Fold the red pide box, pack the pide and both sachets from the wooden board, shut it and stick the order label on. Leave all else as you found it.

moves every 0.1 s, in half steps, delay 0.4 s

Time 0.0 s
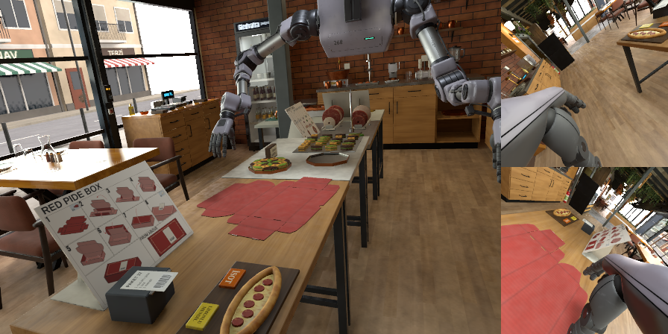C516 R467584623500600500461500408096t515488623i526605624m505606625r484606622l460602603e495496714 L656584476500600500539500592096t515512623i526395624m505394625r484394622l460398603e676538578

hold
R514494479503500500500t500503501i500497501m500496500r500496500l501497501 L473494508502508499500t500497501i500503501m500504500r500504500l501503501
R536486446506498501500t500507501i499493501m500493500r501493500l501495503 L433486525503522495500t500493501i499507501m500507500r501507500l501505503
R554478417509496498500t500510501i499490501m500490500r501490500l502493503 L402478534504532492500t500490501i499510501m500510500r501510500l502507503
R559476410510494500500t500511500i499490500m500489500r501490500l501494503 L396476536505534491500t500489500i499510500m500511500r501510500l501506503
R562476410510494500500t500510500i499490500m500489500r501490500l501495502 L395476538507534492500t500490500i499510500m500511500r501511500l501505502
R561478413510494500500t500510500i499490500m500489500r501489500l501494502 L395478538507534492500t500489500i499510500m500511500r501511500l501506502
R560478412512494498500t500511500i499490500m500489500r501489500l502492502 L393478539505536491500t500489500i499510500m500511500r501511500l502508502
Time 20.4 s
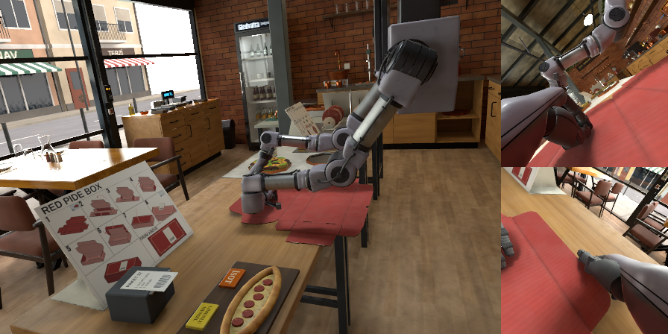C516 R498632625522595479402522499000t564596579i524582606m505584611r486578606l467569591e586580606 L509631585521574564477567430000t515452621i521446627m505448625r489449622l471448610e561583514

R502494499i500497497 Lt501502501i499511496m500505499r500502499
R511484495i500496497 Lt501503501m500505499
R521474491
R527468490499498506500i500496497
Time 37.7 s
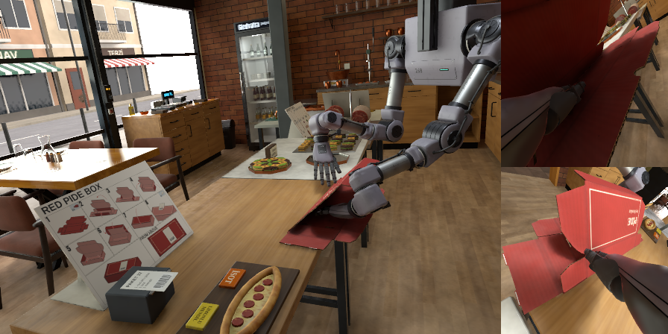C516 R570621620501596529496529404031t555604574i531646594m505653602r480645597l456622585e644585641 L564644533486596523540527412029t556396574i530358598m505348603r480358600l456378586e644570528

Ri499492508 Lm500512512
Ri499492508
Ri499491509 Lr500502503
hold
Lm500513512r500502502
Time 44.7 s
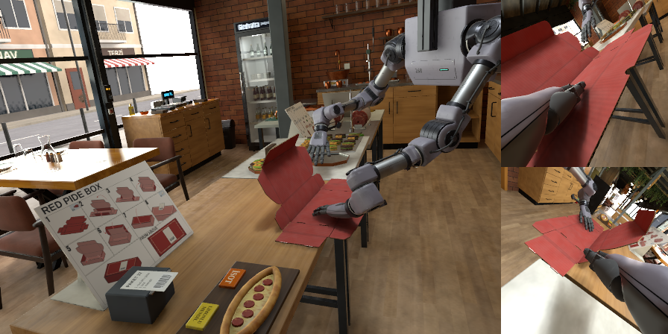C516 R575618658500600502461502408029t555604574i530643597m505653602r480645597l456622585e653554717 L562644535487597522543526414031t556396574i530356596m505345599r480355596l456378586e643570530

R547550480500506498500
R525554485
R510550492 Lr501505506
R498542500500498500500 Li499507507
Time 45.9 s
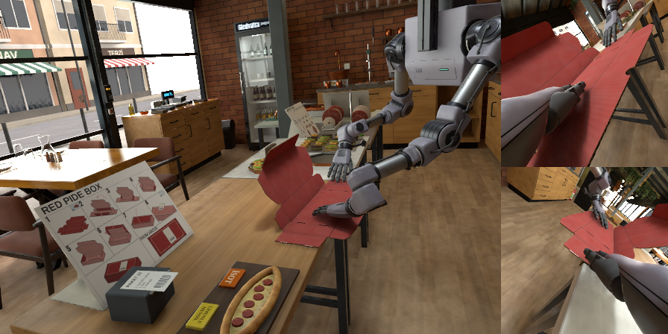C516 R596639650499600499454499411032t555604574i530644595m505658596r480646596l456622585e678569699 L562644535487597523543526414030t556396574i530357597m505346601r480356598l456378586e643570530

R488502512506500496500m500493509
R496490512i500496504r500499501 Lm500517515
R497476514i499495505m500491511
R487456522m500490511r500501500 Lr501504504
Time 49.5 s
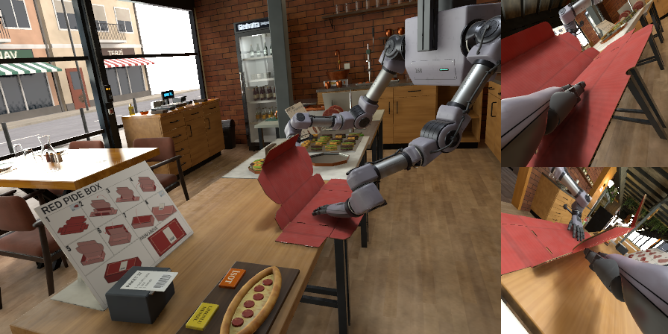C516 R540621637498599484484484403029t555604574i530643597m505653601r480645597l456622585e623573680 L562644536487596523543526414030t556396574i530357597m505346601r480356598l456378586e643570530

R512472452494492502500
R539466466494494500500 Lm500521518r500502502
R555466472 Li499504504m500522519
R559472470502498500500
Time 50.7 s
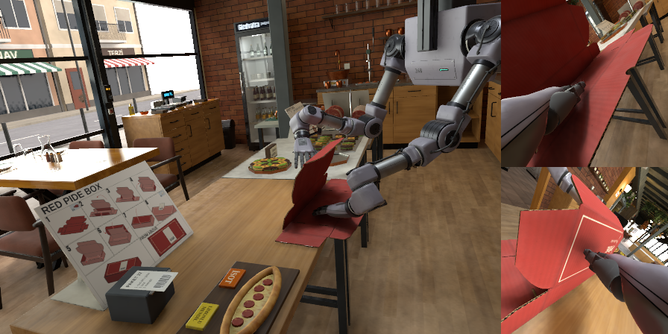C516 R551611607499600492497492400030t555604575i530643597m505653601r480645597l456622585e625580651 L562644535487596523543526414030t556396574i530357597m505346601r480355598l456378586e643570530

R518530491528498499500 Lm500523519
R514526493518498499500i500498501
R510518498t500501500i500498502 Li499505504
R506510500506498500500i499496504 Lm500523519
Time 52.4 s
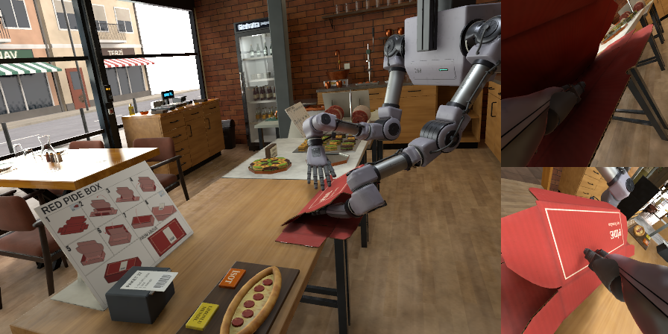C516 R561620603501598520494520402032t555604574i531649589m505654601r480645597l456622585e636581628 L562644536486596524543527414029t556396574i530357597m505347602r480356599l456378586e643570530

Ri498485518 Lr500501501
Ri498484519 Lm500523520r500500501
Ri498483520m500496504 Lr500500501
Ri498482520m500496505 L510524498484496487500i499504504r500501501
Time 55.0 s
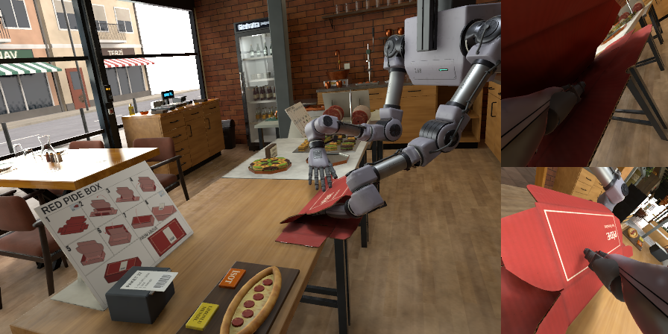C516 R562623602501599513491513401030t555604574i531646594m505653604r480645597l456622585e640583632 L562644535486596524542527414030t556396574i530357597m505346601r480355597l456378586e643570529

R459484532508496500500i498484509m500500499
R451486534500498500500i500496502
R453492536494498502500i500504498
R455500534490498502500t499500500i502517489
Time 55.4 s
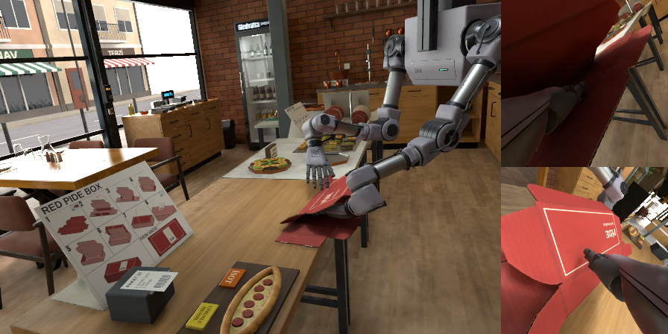C516 R559621606502599515492515402022t555604574i529630610m505653603r480645597l456622585e636582634 L562644535487596523542527413030t556396574i530357597m505346601r480355597l456378586e642569529

R463506531490500502500i502520486
R471508527492502502500t501500500i502516488
R483512519496504502500i501509492
R485512517496504502500i501507493 Lm500526521
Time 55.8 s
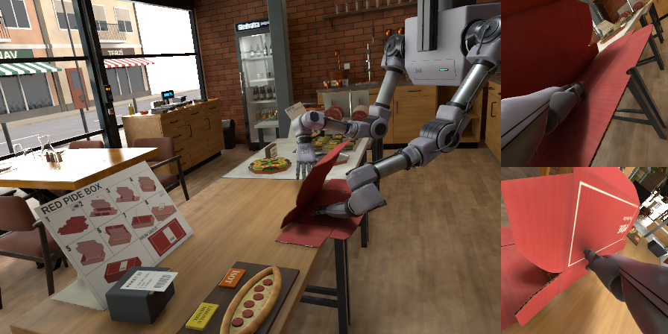C516 R550618612501599515493515401016t555604574i527618617m505653602r480645597l456622585e626580641 L562644536487596523543526414030t556396574i530357597m505346601r480355597l456378586e643570530

R489512522496504500500 Li499504505
R495512530496506500500
R510512548498510500500
R531512575498516502500 Li499504504
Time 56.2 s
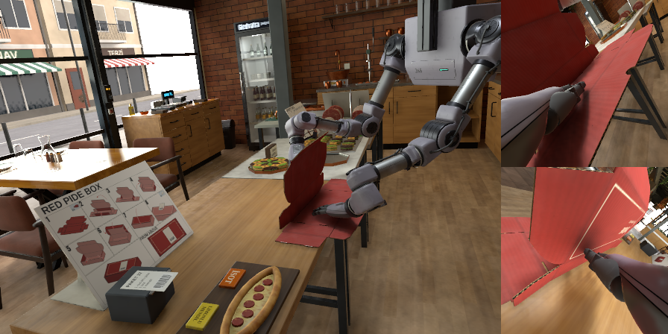C516 R544619617501600510492510401027t555604574i530638602m505653602r480645597l456622585e621578648 L562644536487596523543526414030t556396574i530357597m505346601r480355597l456378586e643570530

R546510592498520502500 Li499503504
R554512598496520502500
R552510596496520500500
R552510598496520500500
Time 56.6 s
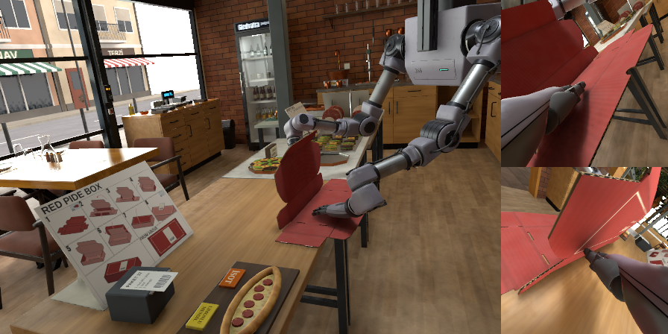C516 R542622623501600507487507401029t556604574i530643597m505653602r480645597l456622585e621578655 L562644535487596523543526414030t556396574i530357597m505346601r480355597l456378586e643570530

R539508576498516500500 Li499504504
R520506539 Li499503503
R506502508
hold
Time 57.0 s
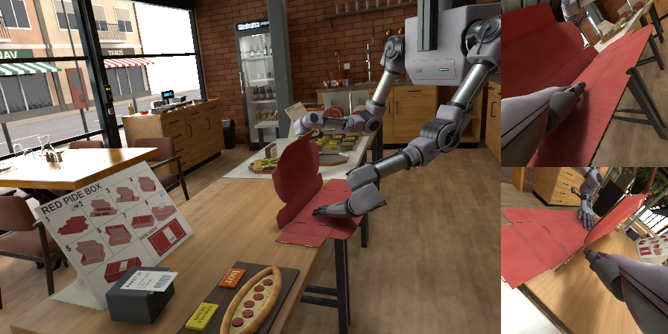C516 R552624642501600505473505404029t556604574i530643597m505653602r480645597l456622585e635578679 L562644535487596523543526414030t556396574i530356597m505346601r480355597l456378586e643570530

R502500502500500500500 Li499504503
hold
Lm500525521
R518502513500506500500 Li499505505
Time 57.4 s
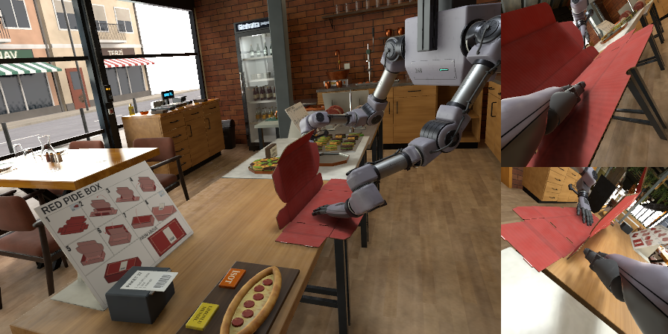C516 R557624652501600504467504406029t556604574i530643597m505653602r480645597l456622585e641573693 L562644536487596523543526414030t556396574i530357597m505346601r480355597l456378586e643570530

R545500538500514500500 Li499504504
R568498557500520500500
R574498559500522500500
R577502533500518500500
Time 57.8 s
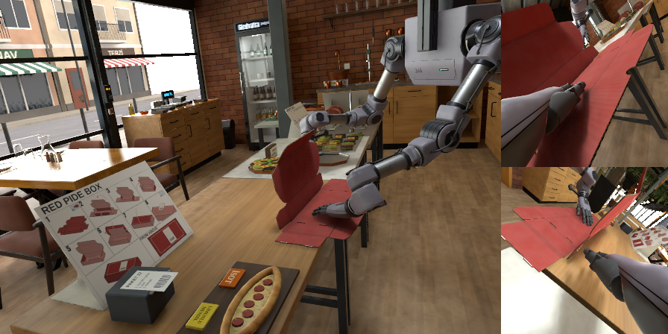C516 R557624652501600504466504406029t556604574i530643597m505653602r480645597l456622585e641573693 L562644536487596523543526414030t556396574i530357596m505346601r480355597l456378586e643570530

R586510499500510500500 Li499503504m500526521
R593516470
R596520456
R588522455 L508520498i499504505
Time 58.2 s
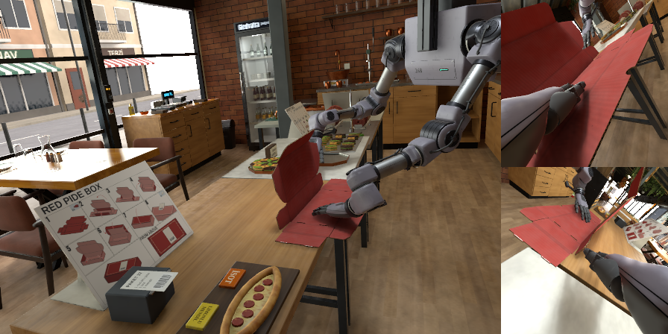C516 R568624662501600504455504411029t556604574i530643597m505653602r480645597l456622585e652562710 L562644536487596523543526414030t556396574i530357596m505346601r480355597l456378586e643570530

R576528459 L510516498m500526522
R557532464 L510508500
R537536471 L508500500i499502503
R521538481 L508500500m500525519r500499499
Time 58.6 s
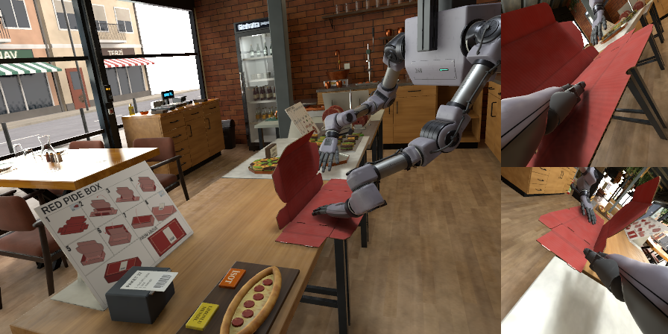C516 R586626658501600504451504413029t556604574i530643597m505653602r480645597l456622585e667559713 L562644536487596523543526414030t556396574i530357597m505346601r480355597l456378586e643570530

R510538490 L508504498i500499499m500525518
R500532498 Li500498497
R488520508500496500500m500501500 Li500497497m500521515
R480514511502494498500m500500501 Lm500520514
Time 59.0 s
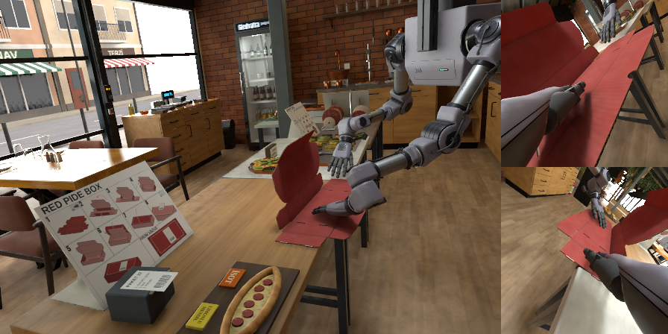C516 R598633651501600504451504413029t556604574i530643597m505653602r480645597l456622585e681567701 L562642536488597521544525414027t556396574i530360600m505350606r480356598l456378586e644571531

R471510515504492496500i500499500m500498503 Lm499518513
R469508517504492496500i500499501m500496506 Lm499518513
R469506519504494496500i500498502r500498502 Lm499517513
R475506515506496496500m500493509r500498503 Lm499516512
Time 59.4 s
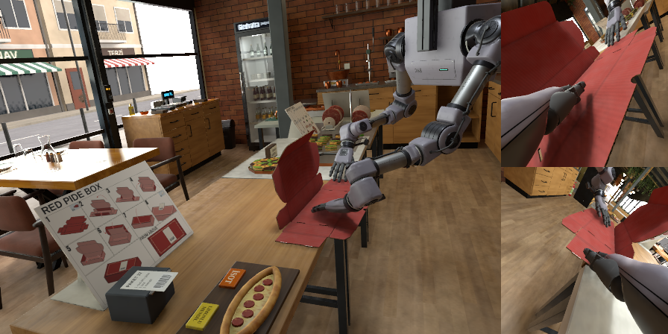C516 R598638650499600502452501412032t556604574i530644596m505657597r480645597l456622585e682569697 L562641536489597520544523413026t556396574i530358598m505353609r480355597l456378586e645572532

R488506510i500497503m500491511r500497503 Lm499515512
R498496506i500498503m500491511 L508506494m499514511
R500478508i500498503m500491510r500499501 L508496498m499513510
R502452512m500491509r500499501 L506484502m499512510
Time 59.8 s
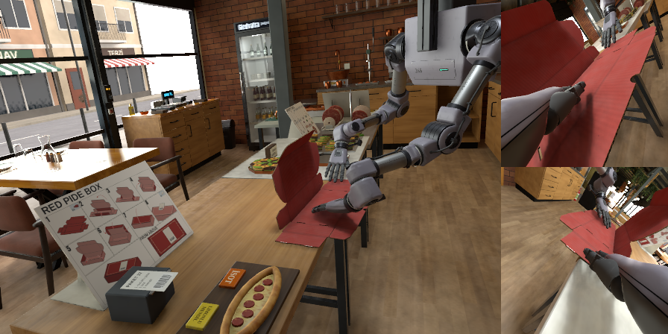C516 R592638652499600501458501409033t556604574i531645595m505659595r480646596l456622585e674569701 L562641536489597520545523413027t556396574i530357597m505352607r480355597l456378586e645572532

R501426516i500500499m500494506r500501499 L504476506m499509507
R499414516i500501499m500502498 L500472508
R499416516m500505495 L496474510m499499499
R499420514 L496476510m500488490
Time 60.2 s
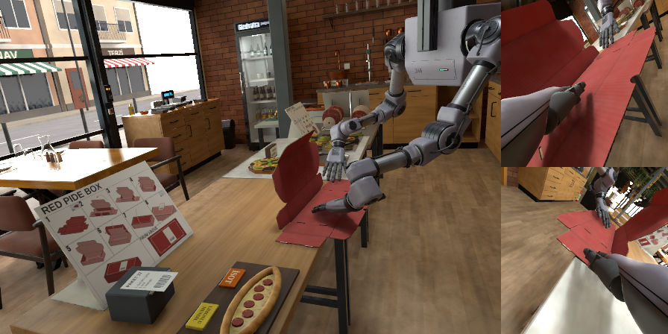C516 R590636653499600502459502409029t556604574i530643597m505654602r480644598l456622585e672568703 L562640536490598519545522413027t556396574i530357597m505353609r480355597l456378586e645572533

R502448508 L498484508m500486488
R502476502m500501499
R502498496 Lm500495495
hold
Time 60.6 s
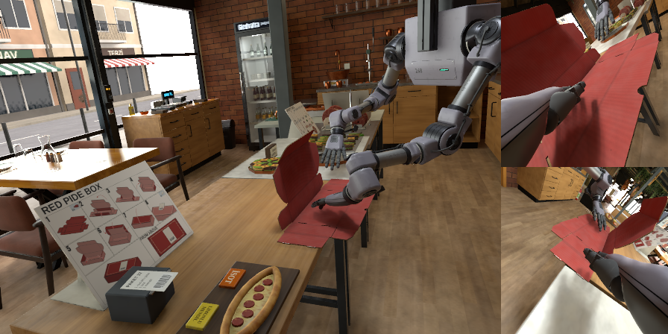C516 R591620656500600504458504409028t556604574i530643597m505651605r480644598l456622585e664551720 L563635537491598517545519413022t556396574i530357597m505361615r480355597l456378586e647574535

hold
hold
Lm500500499
L500500498
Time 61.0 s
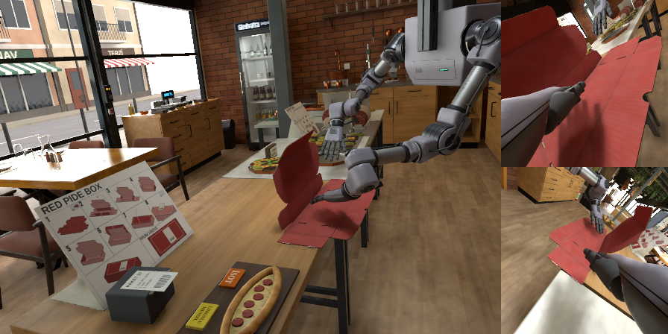C516 R591613657501600504458504409029t556604574i530643597m505653602r480645597l456622585e656535729 L562633538491598517545519413030t556396574i530357597m505347603r480355597l456378586e647574536

R498500500 L500500498m500501500
L500500498m500500501
Lm500500501
hold
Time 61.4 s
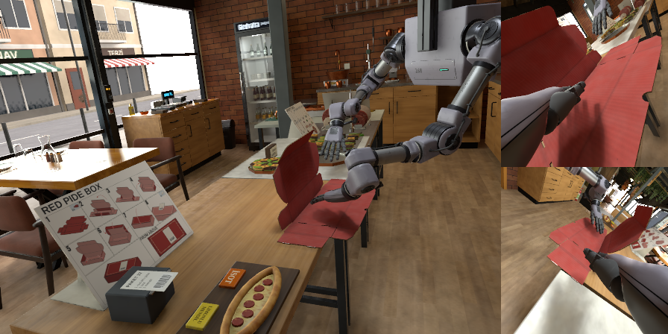C516 R591613657501600504458504409029t556604574i530643597m505653602r480645597l456622585e656536729 L562633538491598517545519413030t556396574i530357597m505346602r480355597l456378586e647574536

Lm500501500
Li500501500
Lt500504505i499506506m500516512r501505506
Lt497511512i498516514m500569520r504544524l504516513
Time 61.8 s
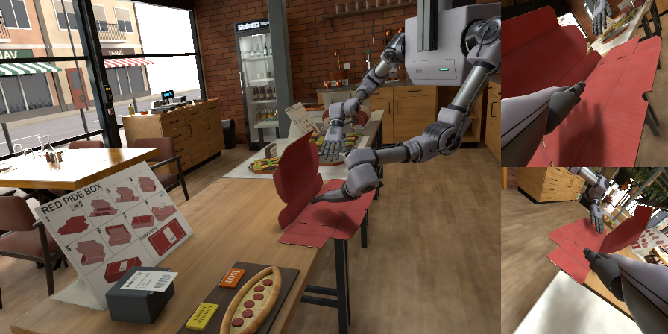C516 R590613657501600504459504409029t556604574i530643597m505653602r480645597l456622585e656536728 L562633538491598517545519413030t556396574i530357597m505346602r480355597l456378586e647574536

Lt490517517i497522518m500605488r509593508l513559516
Lt480520515i497524516m500588450r508599461l517583486
Lt482514510i498515509m500546444r504561441l513565455
Lt487506500i499509505l505527456
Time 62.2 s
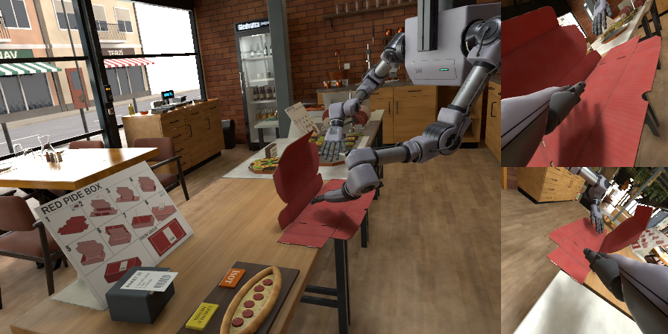C516 R590613657501600504458504409029t556604574i530643597m505653602r480645597l456622585e656536728 L562633538491598517545519413027t556397575i530359599m505351608r480356598l456378586e647574536

Lt495505501i499505502m500501491l500503477
Lt498503500m500500494r500499494l500499493
Li501490495r500499496l500500497
Li502486493
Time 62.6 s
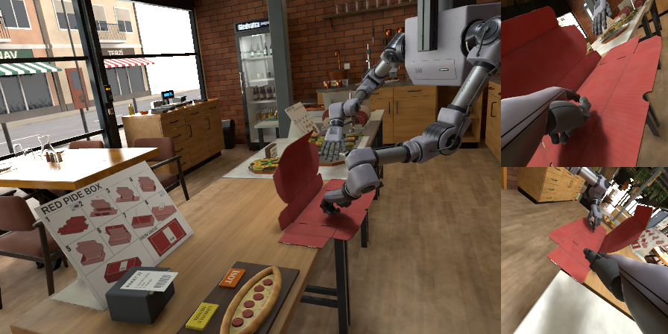C516 R591613657501600504458504409029t556604574i530643597m505653602r480645597l456622585e656536728 L562633538491598517545519413000t538417594i527385619m505459577r489463577l473461578e647574536

Li502486492
Li501488492
Li501488491
Li501489491
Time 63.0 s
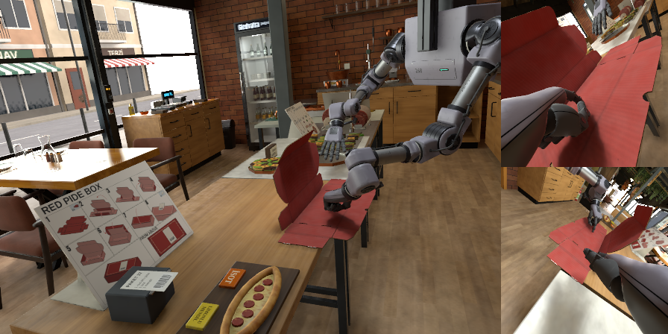C516 R591613657501600504458504409029t556604574i530643597m505653602r480645597l456622585e656536728 L562633538491598517545519413000t533422594i527387620m505460565r489463560l473464555e647574536

Li501492492
Li501493492
Li501494493
hold
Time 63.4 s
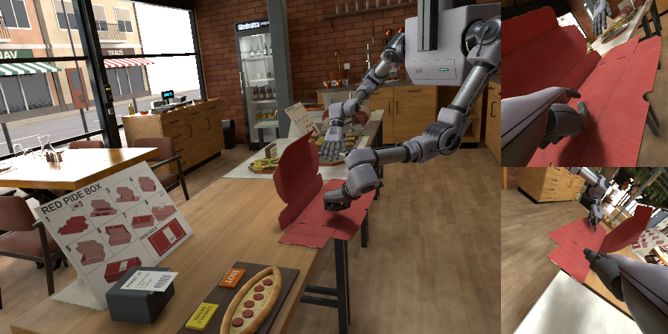C516 R590613657501600504459504409029t556604574i530643597m505653602r480645597l456622585e656536728 L562633538491598517545519413000t533422594i529369609m505460564r489462559l473464554e647574536

hold
Rt500499501i500498502
Rt502494506i498482517m500485513r501495505l500499501
Rt499481512i494451530m500439524r504464522l503485512
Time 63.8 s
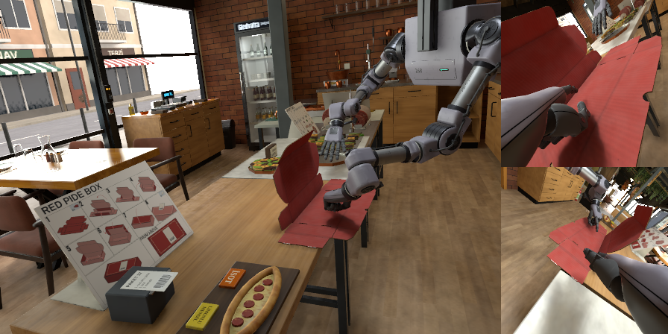C516 R590613657501600504459504409029t556604574i530643597m505653602r480645597l456622585e656536728 L562633538491598517545519413000t533422594i530359599m505460564r489462559l473464554e647574536

Rt490468513i492421526m500401497r508416512l511449518
Rt476457507i492424510m500412461r508405470l516422492
Rt469457496m500452453r505435450l513434464
Rt478472493i498478495l506467460
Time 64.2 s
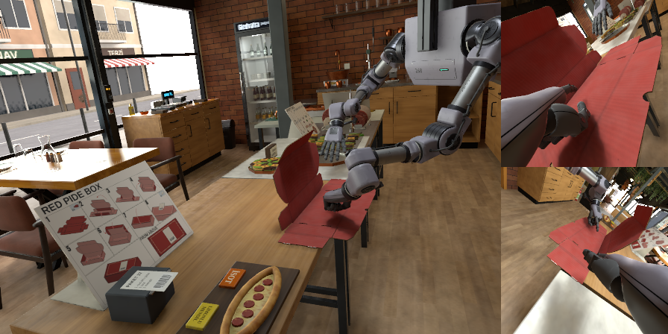C516 R590613657501600504459504409023t556601577i529634607m505644610r480641601l456621586e656536728 L562633538491598517545519413000t533422594i530357597m505460564r489462559l473464554e647574536

Rt488486497i499494499
Rt495497497m500500495r500500494
Rt497497498i500499500l500500496 L510494492500494502500
Rt498498499m500500497 L537478477500476508500
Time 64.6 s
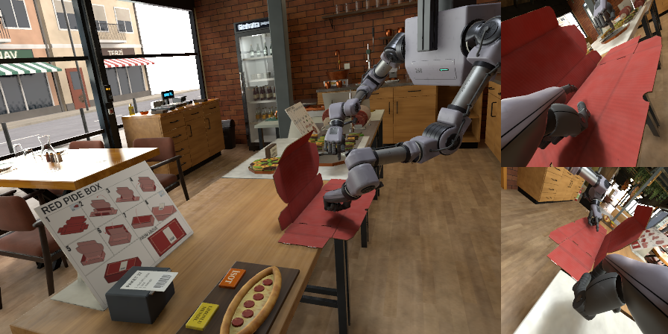C516 R590613657501600504458504409000t531553586i521551625m505544581r489540576l473539574e656536728 L562633538491598517545519413000t533422594i530357597m505460564r489462559l473464554e647574536

Rt499498499r500500499 L564462462502460512500
L584452453503450516500
L588444447503444518500
L590442445501442518500
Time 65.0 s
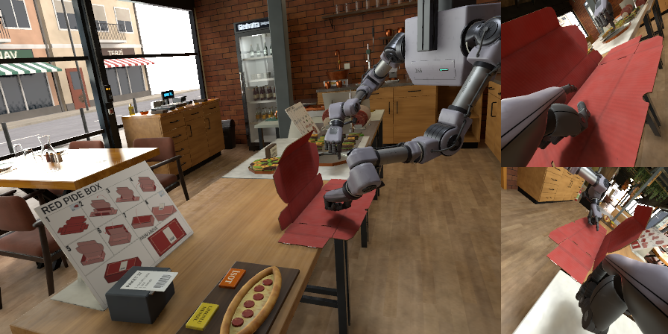C516 R590613657500600504458504409000t522545581i520548625m505544575r489540567l473537561e656536728 L563632537490598516548519414000t533422594i530357597m505460564r489462559l473464554e648574536

L594440446503442518500
L594442446503442520500
L594438444503440520500
L592440446501440520500
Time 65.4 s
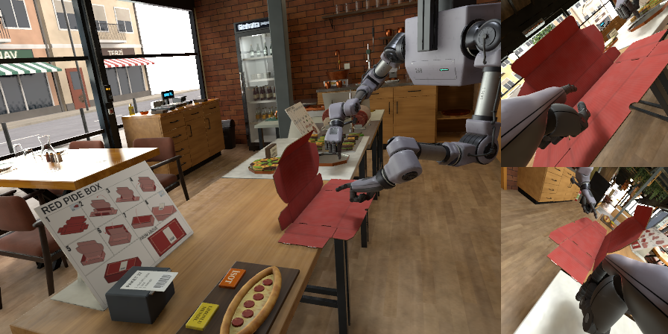C516 R590613657501600504459504409000t521544580i520547625m505543574r489540566l473537559e656536728 L579621526473596510573527437000t533422594i530357597m505460564r489462559l473464554e677585537

R500500500500500500500 L590440447501440520500
L592440446501438520500
L592440446501438520500
L566456461499456514500
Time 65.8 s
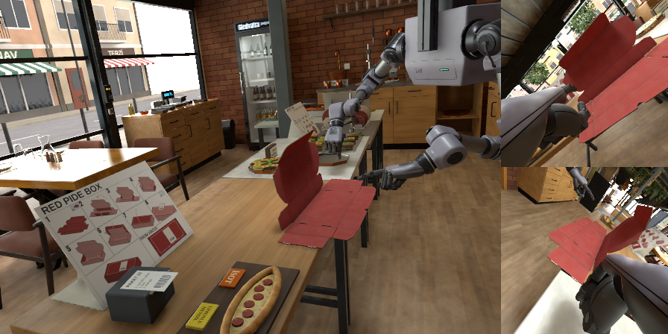C516 R591613657501600504459504409000t521544580i520547625m505543574r489540566l473537559e656536728 L598609515459591498588538471000t533422594i530357597m505460564r489462559l473464554e709585536

L527480483
L502496494498494502500
hold
hold
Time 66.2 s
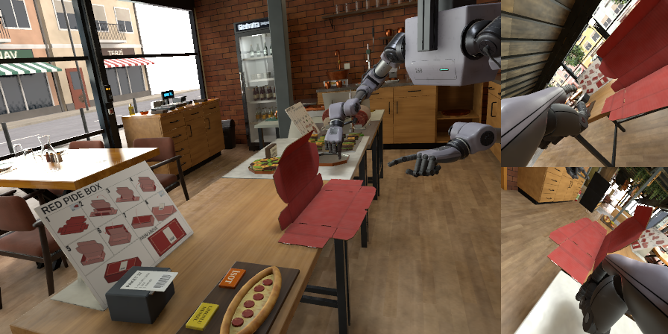C516 R591613657501600504459504409000t521544580i520547625m505543574r489540566l473537559e656536728 L616597503452586481586550509000t533422594i530357597m505460564r489462559l473464554e733577542

R500500500 L500500500
R498494500e500494500 L500494500
R498482500e498482500 L500482500e500482500
R500466500e498464502 L500466500e502466498
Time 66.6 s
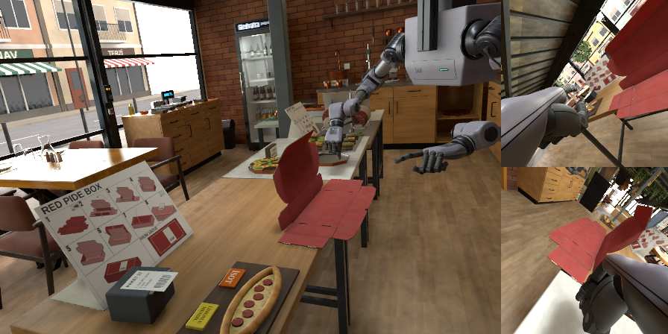C516 R591613657501600504459504409000t521544580i520547625m505543574r489540566l473537559e656536728 L618595502452585478585552513000t533422594i530357597m505460564r489462559l473464554e736575544

R502454500e490442508 L500452500e500458496
R500446500e477420513 L500444500e500456496
R500450500e482430509 L500450500e500458498
R500456500e494448504 L498458500e500458500
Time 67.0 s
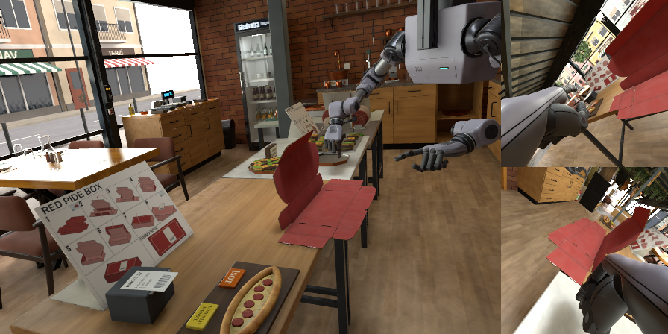C516 R590611657501600504459504409000t521544580i520547625m505543574r489540566l473537559e656535728 L618593502452585478585552513000t533422594i530357597m505460564r489462559l473464554e736574545

R500460500e504464498 L500462500e500458502
R500460500e504464498 L500462500e500458502
R500460500e504464498 L500460500e502456500
R500460500e502460498 L500458500e502456500
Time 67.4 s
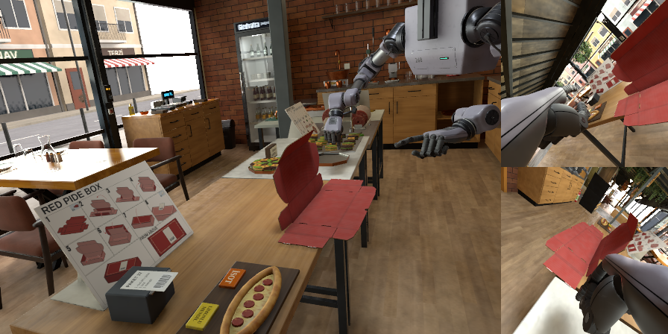C516 R590600657501600504458504409000t521544580i520547625m505543574r489540566l473537559e652521730 L618582502452585478585552513000t533422594i530357597m505460564r489462559l473464554e736566544

R500466500e508472494 L500464500e502458502
R500474500e523496487 L500474500e500460504
Re521506487 L500490500
hold
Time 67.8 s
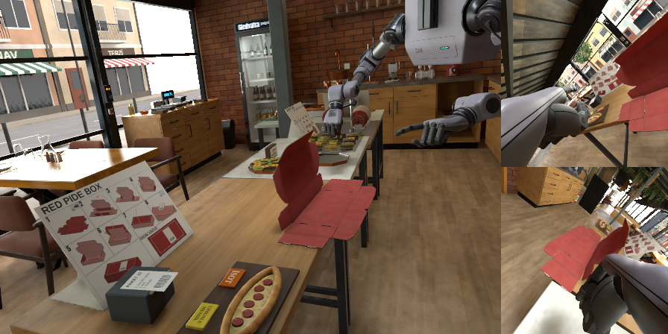C516 R590592657501600504459504409000t521544580i520547625m505543574r489540566l473537559e653513730 L618574502452585478585552513000t533422594i530357597m505460564r489462559l473464554e736557544

hold
hold
hold
B501501499
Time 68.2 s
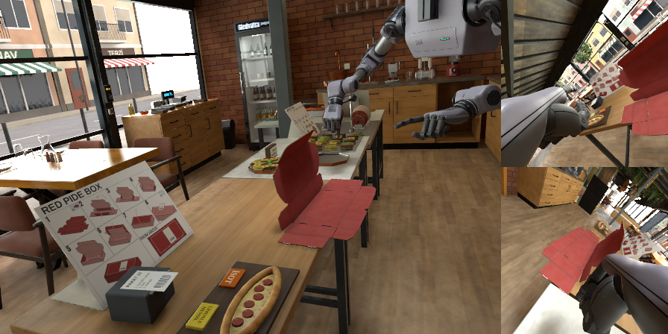C516 R591588657501600504458504409000t521544580i520547625m505543574r489540566l473537559e656511728 L618570502452585478585552513000t533422594i530357597m505460564r489462559l473464554e736550545

B502505493
B504512482
B507520470
B510528460
B514535449
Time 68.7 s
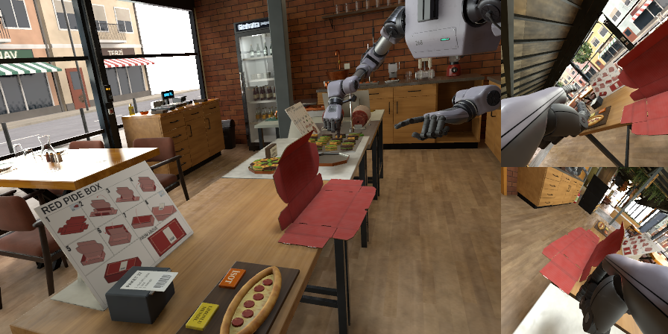C516 R591588657501600504458504409000t521544580i520547625m505543574r489540566l473537559e656511728 L618570502452585478585552513000t533422594i530357597m505460564r489462559l473464554e736550544

B516540441
B518545432
B520549425
B522552421
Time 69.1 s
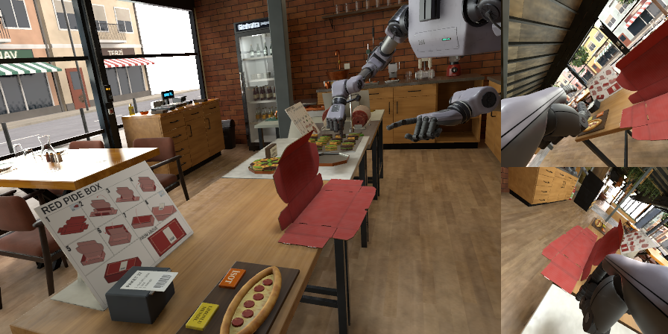C516 R595588657501600504452504413000t521544580i520547625m505543574r489540566l473537559e666511722 L610570500450585482585552506000t533422594i530357597m505460564r489462559l473464554e731550533

B523553420
B524555416
B523554418
B522553419
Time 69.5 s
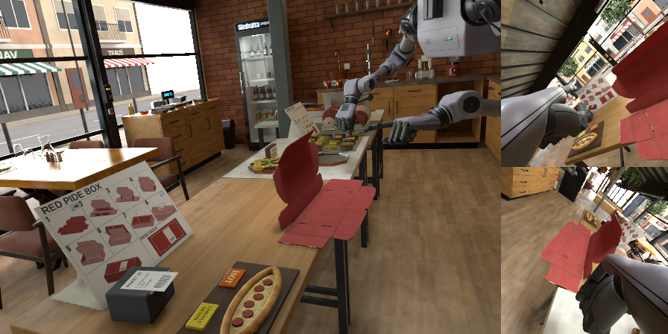C516 R605588653502600503436504423000t521544580i520547625m505543574r489540566l473537559e687511705 L591570496448585491585551490000t533422594i530357597m505460564r489462559l473464554e716550506

B520550424
B519548428
B518543435
B516539442
